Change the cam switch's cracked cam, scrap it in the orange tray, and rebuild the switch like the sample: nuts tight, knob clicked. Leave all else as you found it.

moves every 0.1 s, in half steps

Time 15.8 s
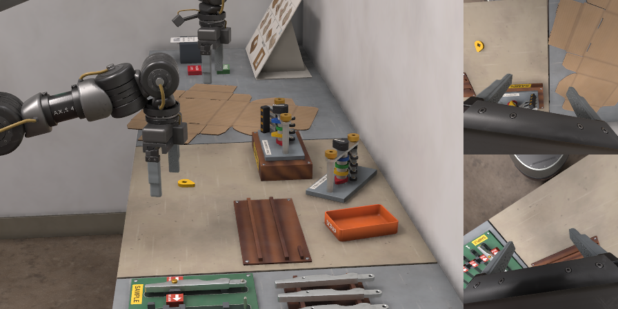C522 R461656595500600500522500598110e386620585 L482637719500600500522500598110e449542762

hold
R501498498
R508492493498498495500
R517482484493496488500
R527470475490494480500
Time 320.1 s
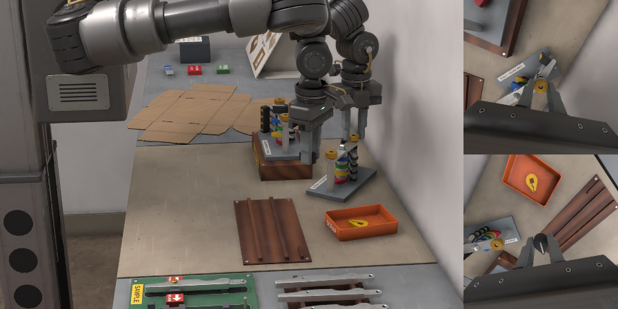C522 R534654618500600500447500415026e521561563 L564661665500600500597500525026e515567699

hold
hold
hold
L500500500500500500500
L500500500500502500500
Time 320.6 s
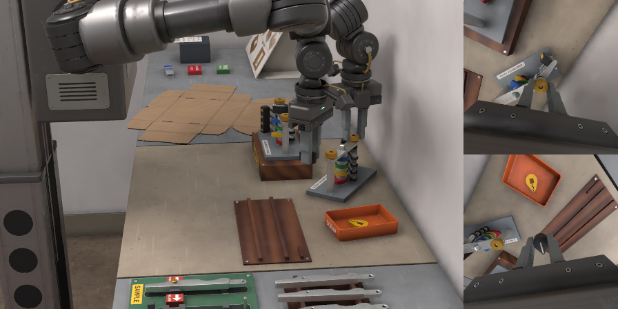C522 R534654618499600500447500415026e521561563 L564661665500600500595500530026e515566698

L500500500500512500500
L500500500500522500500e501506503
L500500500500528500500
L500500500500528500500
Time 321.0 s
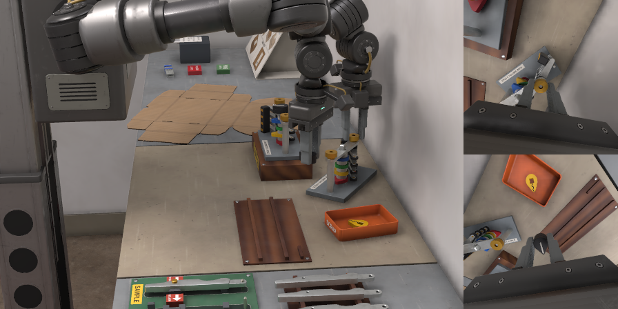C522 R534654618499600500447500415026e521561563 L564661665500600500599500516026e515567699

L500500500500526500500e502502501
L500500500500526500500
L500500500500528500500
L500500500500526500500
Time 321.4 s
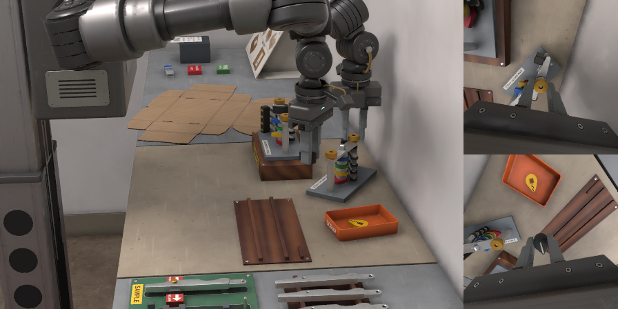C522 R534654618499600500447500415026e521560564 L564661665500600500600500497026e515567699

L500500500500518500500
L500500500500512500500
L500500500500510500500
L500500500500510500500
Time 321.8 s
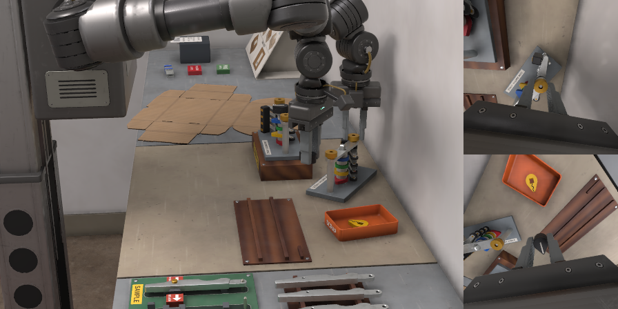C522 R534654618500600500447500415026e521560564 L564661665500600500599500489026e515566698

L500500500500510500500e499506502
L500500500500510500500e501508503
L500500500500510500500e502506501
L500500500500510500500e500504500
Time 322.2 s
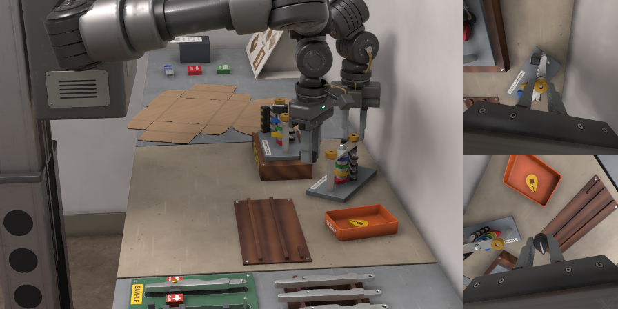C522 R534654618499600500447500415026e521560564 L564661665500600500599500483026e515567699

L500500500500510500500e500504500
L500500500500510500500
L500500500500510500500
L500500500500510500500
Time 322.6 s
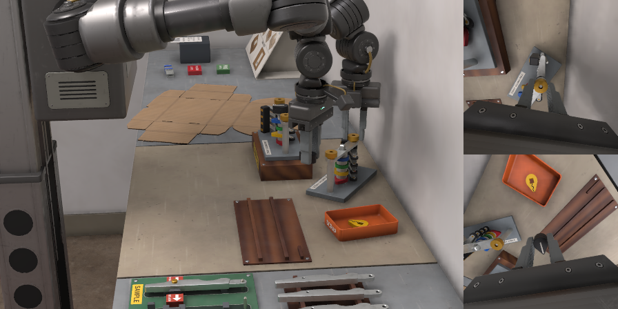C522 R534654618500600500447500415026e521560564 L564661665500600500597500477026e515567699

L500500500500512500500
L500500500500512500500
L500500500500510500500
L500500500500510500500
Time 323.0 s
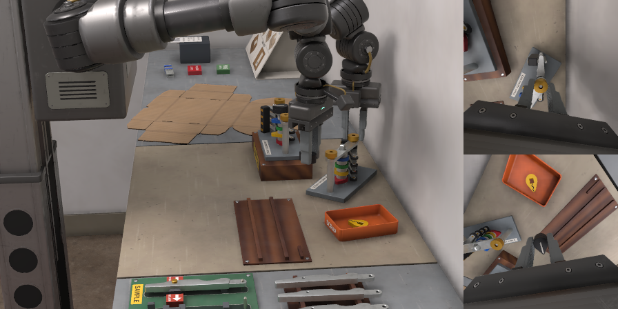C522 R534654618500600500447500415026e521560564 L564661665500600500596500471026e515567699

L500500500500510500500
L500500500500510500500
L500500500500510500500
L500500500500512500500
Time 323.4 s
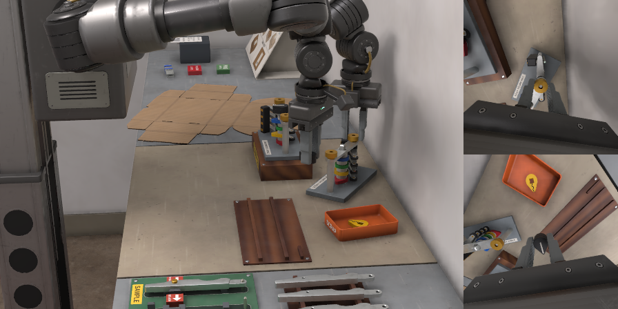C522 R534654618500600500447500415026e521560564 L564661665500600500594500465026e515567699

L500500500500512500500
L500500500500510500500e500506500
L500500500500510500500e500508500
L500500500500510500500e500504500
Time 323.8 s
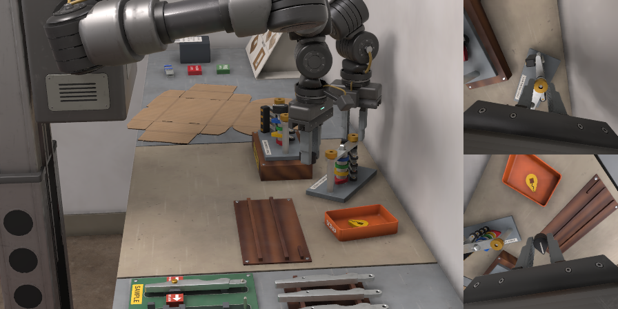C522 R534654618500600500447500415026e521561563 L564661665500600500591500459026e515567699

L500500500500512500500e501500498
L500500500500512500500
L500500500500510500500
L500500500500510500500
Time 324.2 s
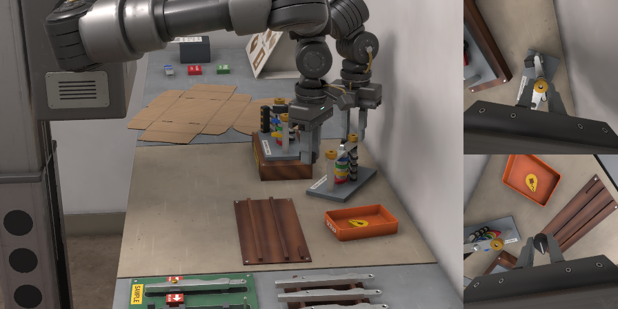C522 R534654618500600500447500415026e521560564 L564661665500600499589500454026e515567699

L500500500500512500500
L500500500500510500500
hold
hold
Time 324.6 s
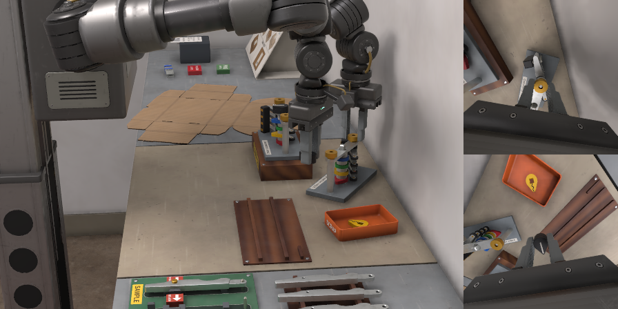C522 R534654618500600500447500415026e521560564 L564661665500600499587500450026e515567699

L500500500500504500510
L500500500500504500509
hold
hold
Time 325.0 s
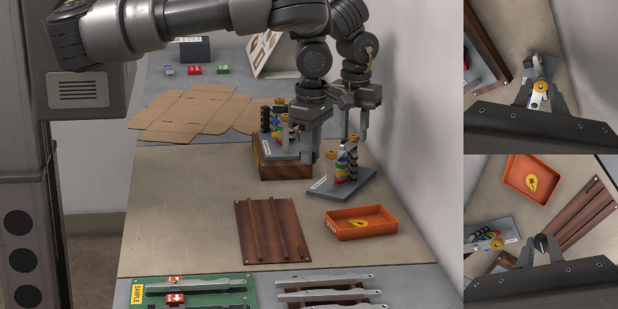C522 R534654618499600500447500415026e521560564 L564661665500600499586500448035e515567699

L500496500
L500484500
R501500503 L499474502
R505500509 L497472505
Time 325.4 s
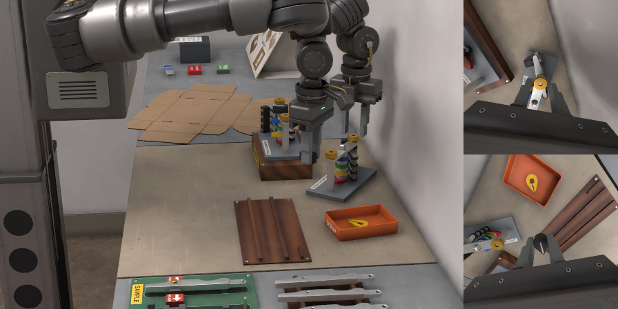C522 R534654618499600500447500415026e521560564 L564657666500600500586499448035e515565699

R510500520 L492476512
R521498536 L485484526
R532498555 L479492545
R543498573 L468498567
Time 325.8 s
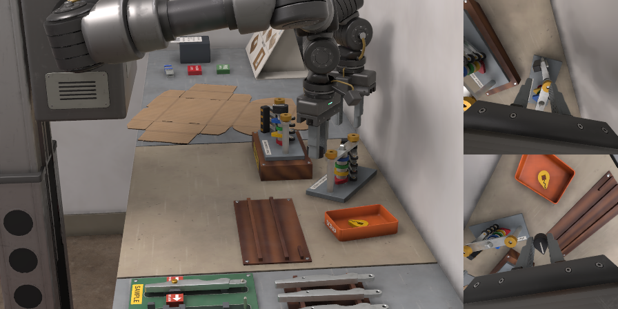C522 R540654627499600500447500415026e522561572 L560654672500600500586499448035e515561707

R550500586 L459496582
R553498589 L455494591
R550498586 L453494595502500501500e476476597
R545498574501498498500 L451494594e472478593
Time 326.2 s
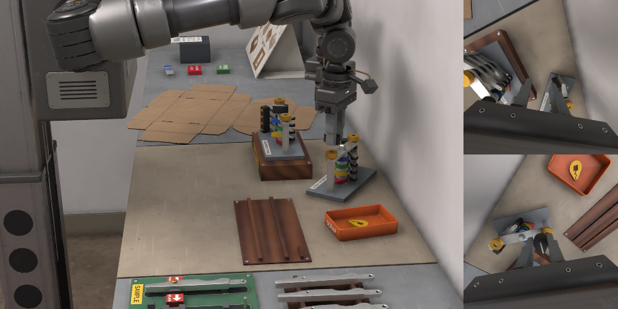C522 R551654645499600500447499415026e521563593 L551653692501600500586499448035e512556728

R537500557 L455494587e467482588
R525502541 L461496574e470488574
R515508525 L470496559
R508510511 L480496537
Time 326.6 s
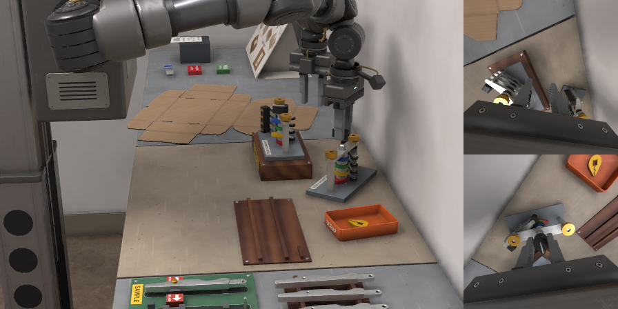C522 R556655653499600500448500415026e519566607 L543652707501600500586500448035e505553745

R503512499 L491498520
L495500506
R501504498 L499500502
hold
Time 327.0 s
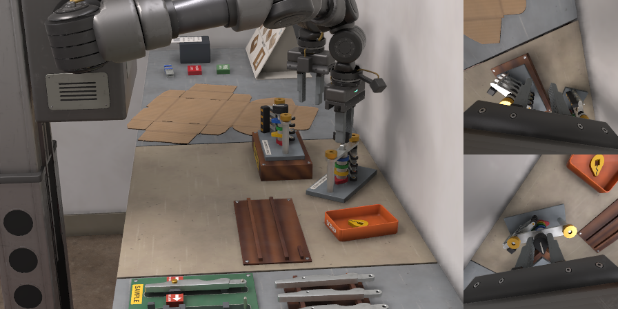C522 R556656653499600500448500415026e519568607 L543652709500600500586500448035e504553747

hold
hold
hold
hold
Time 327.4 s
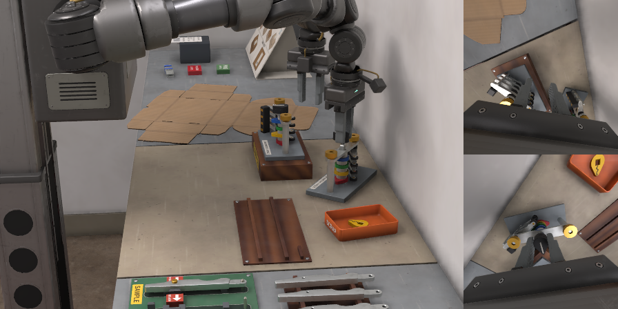C522 R556656653500600500448500415026e519568607 L543652709500600500586500448035e504553747

R498502499
R497504501
R497508501
R500512500
